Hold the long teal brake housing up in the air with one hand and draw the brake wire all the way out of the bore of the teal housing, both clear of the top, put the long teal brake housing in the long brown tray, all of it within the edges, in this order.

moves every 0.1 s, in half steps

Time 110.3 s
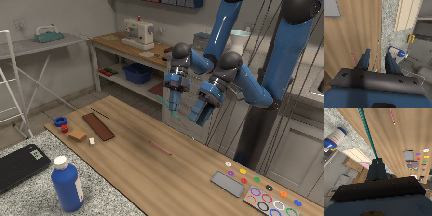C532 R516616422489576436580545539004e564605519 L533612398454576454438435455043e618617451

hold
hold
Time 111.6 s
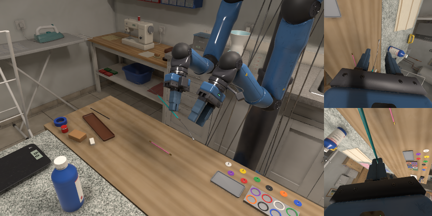C532 R516616422489576436580545539004e564605519 L533612398454576454438435455043e618617451

L480530484500500500486
L475536480
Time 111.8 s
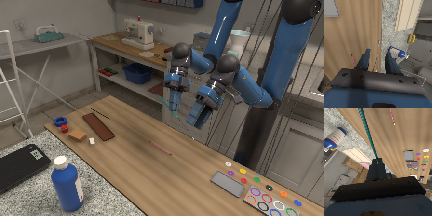C532 R516616422489576436580545539004e564605519 L531616396454576454438435455043e618617451

L478534480500500500483
L483526483
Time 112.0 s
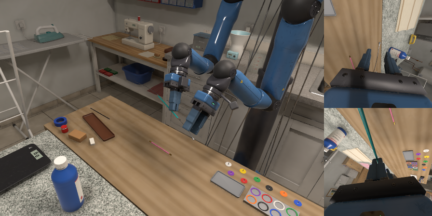C532 R516616422489576436580545539004e564605519 L528620394454576454438435455032e617617451

L489518488
L495508496
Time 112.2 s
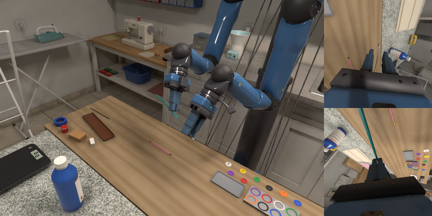C532 R516617422489576436580545539004e564605519 L527622393454576454438435455026e616617450

L500502500
hold
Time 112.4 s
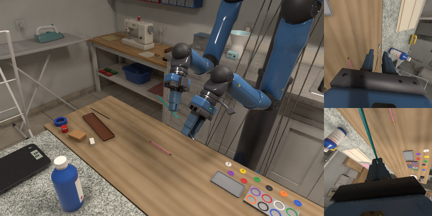C532 R516616422489576436580545539004e564605519 L527622393454576454438435455026e616617450

L500500500500500500474
hold
